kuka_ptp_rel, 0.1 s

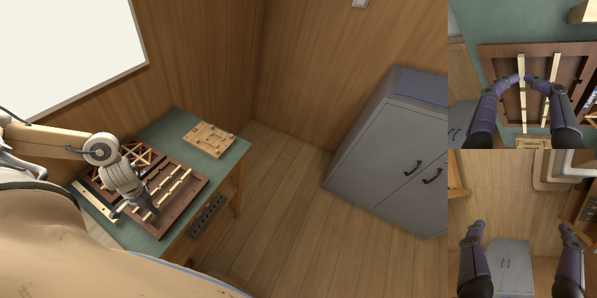R joints -15 133 18 136 -56 26 67, 263 -374 343, 0 0 -100, 0 100 0, 126, tips 0 -74 146, 0 74 147. L joints 17 75 -60 118 -52 -32 24, 198 400 45, 6 -4 -100, 3 100 -4, 3, tips 0 9 144, 0 -10 145. Torso joints 624. Base. Head 31 49. Camera 81 41 691, 56 34 -75, 52 -85 0

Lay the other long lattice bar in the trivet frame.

L: PTP_REL {A1 -0.13, A2 -0.12, A3 -0.04, A4 -0.28, A5 0.26, A6 -0.01, A7 -0.29}
L: GRIP(0.0)
